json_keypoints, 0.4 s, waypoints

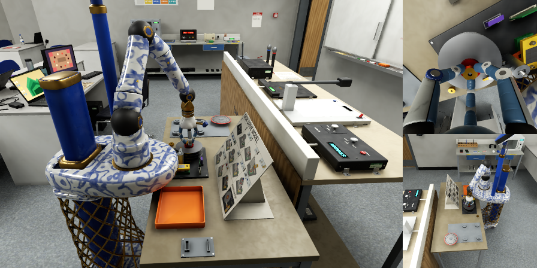R 229 293 898, 0 1 -100, -68 -73 -1, 22, tips 0 -19 147, 18 7 146, -15 12 146. Base. Camera 452 -749 1512, -13 87 -47, 99 15 0
{"arm": {"points": [228.9, 292.6, 1017.6, 243.6, 308.9, 897.8, 215.2, 278.1, 897.5], "thumb": [0.0, -18.7, 146.5], "index": [17.8, 6.7, 146.1], "middle": [-15.1, 11.8, 146.2]}, "base": [0.0, 0.0, 0.000]}

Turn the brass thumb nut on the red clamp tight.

{"arm": {"points": [228.1, 292.3, 1018.5, 238.5, 304.2, 898.6, 218.7, 281.9, 898.4], "thumb": [0.0, -20.0, 146.6], "index": [18.6, 7.3, 146.3], "middle": [-15.8, 12.5, 146.5]}, "base": [0.0, -0.1, 0.000]}
